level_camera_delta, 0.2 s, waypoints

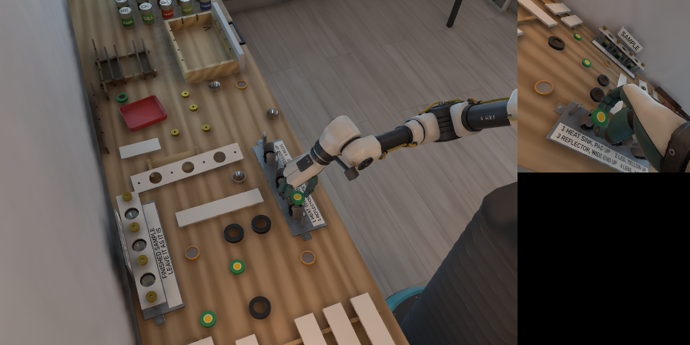R 105 1068 720, -2 100 -1, -94 -2 -34, 32, tips 15 23 124, 24 70 125, 6 70 125, -10 42 56, -22 41 51. Base. Camera 1158, 0 80 60, 100 0 0

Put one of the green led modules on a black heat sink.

R500507500500500500485t501520495i499491498m500491497r500500501l500500500 B500500500
